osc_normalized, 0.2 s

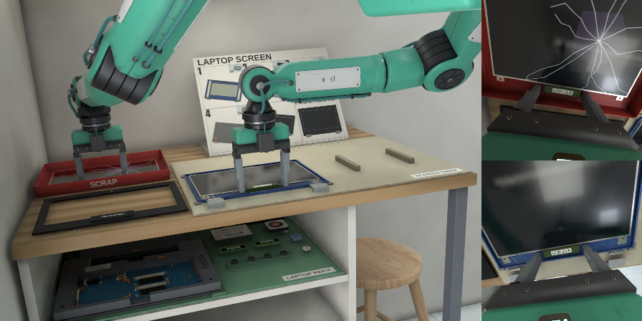R 468 121 25, 0 0 -100, -13 -99 0, 85. L 722 419 19, 0 0 -100, -13 -99 0, 85. Base. Camera -428 508 342, 90 -34 -26, -37 -93 -7

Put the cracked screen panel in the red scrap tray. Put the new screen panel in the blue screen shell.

[0.021, -0.008, 0.126, 0.000, 0.000, 0.000, -0.55, -0.036, -0.003, 0.139, 0.000, 0.000, 0.000, -0.55, 0.000, 0.000, 0.000]
